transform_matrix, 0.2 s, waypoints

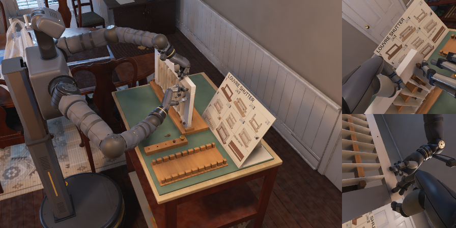R 604 -259 270, 100 -1 -5, 4 70 71, 22, tips 15 28 125, 23 65 125, 6 65 125, -10 40 66, -21 39 59. L 630 -174 302, 0 0 -100, -91 41 0, 0, tips 7 -46 121, 19 -37 120, 6 -44 65, -10 -42 58, -22 -41 53. Base. Camera 47 -1435 1191, 30 72 -63, 92 -39 -1
right matrix: -0.027 0.044 0.999 0.604 0.712 0.703 -0.012 -0.259 -0.702 0.710 -0.050 0.270; gripper: 0.022; thumb: 0.015 0.028 0.125; index: 0.023 0.065 0.125; middle: 0.006 0.065 0.125; ring: -0.010 0.040 0.066; little: -0.021 0.039 0.059
left matrix: -0.407 -0.914 0.002 0.630 -0.914 0.407 0.001 -0.174 -0.001 -0.001 -1.000 0.302; gripper: 0.000; thumb: 0.007 -0.046 0.121; index: 0.019 -0.037 0.120; middle: 0.006 -0.044 0.065; ring: -0.010 -0.042 0.058; little: -0.022 -0.041 0.053
base: 0.000 0.000 0.000

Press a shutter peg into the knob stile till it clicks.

right matrix: -0.024 0.047 0.999 0.614 0.709 0.705 -0.016 -0.261 -0.705 0.707 -0.050 0.265; gripper: 0.024; thumb: 0.015 0.028 0.124; index: 0.024 0.068 0.126; middle: 0.006 0.065 0.124
left matrix: -0.406 -0.914 0.000 0.633 -0.914 0.406 0.000 -0.174 0.000 0.000 -1.000 0.301; thumb: 0.015 -0.060 0.116; index: 0.023 -0.028 0.115; middle: 0.006 -0.045 0.064; ring: -0.010 -0.043 0.056; little: -0.022 -0.042 0.051
